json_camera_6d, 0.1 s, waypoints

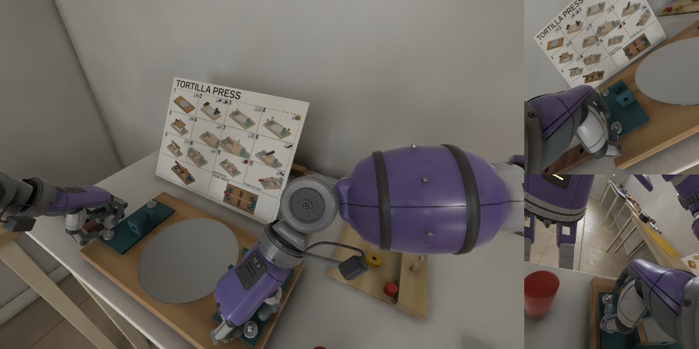R -19 230 364, 0 80 60, -86 31 -41, 15, tips 18 25 106, 17 68 108, 6 43 68, -10 41 61. L -331 121 507, 0 80 59, -47 52 -71, 15, tips 17 -25 106, 17 -68 108, 6 -43 74, -10 -40 66. Base. Camera 445, 0 -81 -59
{"right": {"position": [-0.019, 0.230, 0.364], "rotation": [0.516, 0.512, -0.687, -0.857, 0.308, -0.414], "gripper": 0.015, "thumb": [0.018, 0.025, 0.106], "index": [0.017, 0.068, 0.108], "middle": [0.006, 0.043, 0.068], "ring": [-0.010, 0.041, 0.061]}, "left": {"position": [-0.331, 0.121, 0.507], "rotation": [0.880, 0.281, -0.382, -0.474, 0.524, -0.707], "gripper": 0.015, "thumb": [0.017, -0.025, 0.106], "index": [0.017, -0.068, 0.108], "middle": [0.006, -0.043, 0.074], "ring": [-0.010, -0.040, 0.066]}, "base": [0.000, 0.000, 0.000]}

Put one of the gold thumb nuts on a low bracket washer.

{"right": {"position": [-0.019, 0.217, 0.355], "rotation": [0.522, 0.503, -0.689, -0.853, 0.308, -0.421], "gripper": 0.016, "thumb": [0.018, 0.025, 0.106], "index": [0.017, 0.068, 0.108], "middle": [0.006, 0.043, 0.072], "ring": [-0.010, 0.040, 0.064]}, "left": {"position": [-0.331, 0.097, 0.489], "rotation": [0.880, 0.281, -0.382, -0.474, 0.523, -0.708], "gripper": 0.015, "thumb": [0.018, -0.025, 0.107], "index": [0.017, -0.068, 0.108], "middle": [0.006, -0.043, 0.074], "ring": [-0.010, -0.040, 0.065]}, "base": [0.000, 0.000, 0.000]}
